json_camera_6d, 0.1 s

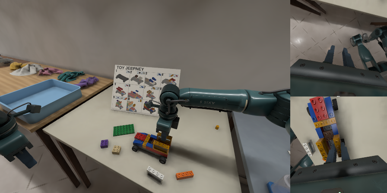R 83 171 501, 0 84 54, 41 -49 76, 14. L -350 191 348, 0 85 53, 89 24 -39, 26. Base. Camera 496, 0 -85 -53
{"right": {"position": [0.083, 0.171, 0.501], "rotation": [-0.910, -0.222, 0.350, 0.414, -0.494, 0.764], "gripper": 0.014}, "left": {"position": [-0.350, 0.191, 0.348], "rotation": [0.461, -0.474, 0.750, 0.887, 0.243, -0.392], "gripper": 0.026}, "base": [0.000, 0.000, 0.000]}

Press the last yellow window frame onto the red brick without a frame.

{"right": {"position": [0.085, 0.176, 0.504], "rotation": [-0.910, -0.218, 0.352, 0.413, -0.492, 0.766], "gripper": 0.000}, "left": {"position": [-0.350, 0.191, 0.350], "rotation": [0.461, -0.473, 0.751, 0.887, 0.243, -0.392], "gripper": 0.026}, "base": [0.000, 0.000, 0.000]}
